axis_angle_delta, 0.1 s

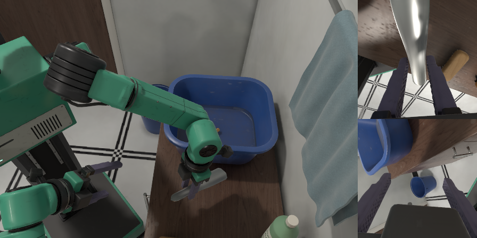R 327 102 1022, -12 73 -68, 11 -67 -73, 80. L 443 263 927, -3 -15 -99, 97 -23 1, 28. Camera 684 24 1681, -47 40 -79, 65 76 0

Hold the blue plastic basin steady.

right position: 0.0 0.1 0.0; rotation: -0.57 -0.56 -0.60 0.1
left position: -0.8 1.0 4.9; rotation: -0.19 0.19 -0.96 1.8; gripper: 1.8
